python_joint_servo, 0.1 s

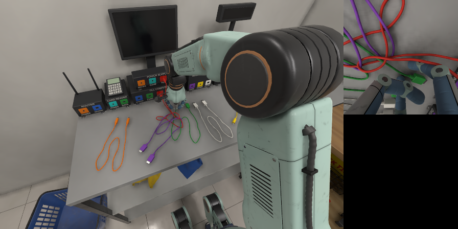R joints -1 15 91 -3 55 23, 537 -7 14, 10 -4 -99, 93 -35 11, 34, tips 0 28 102, 20 12 146, -20 11 146. Torso joints 48. Base. Head -21 47. Camera 90 182 490, 64 -24 -73, -35 -94 0
arm.servo_j([-0.009, 0.255, 1.585, -0.056, 0.961, 0.400])
arm.gripper.move(0.034)
arm.move_thumb(0.000, 0.028, 0.102)
arm.move_index(0.020, 0.012, 0.146)
arm.move_middle(-0.020, 0.011, 0.146)
torso.move(0.048)
base.move(0.000, 0.000, 0.000)
head.move(-0.360, 0.820)

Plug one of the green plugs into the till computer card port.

arm.servo_j([0.000, 0.267, 1.564, -0.053, 0.969, 0.389])
arm.move_index(0.020, 0.011, 0.146)
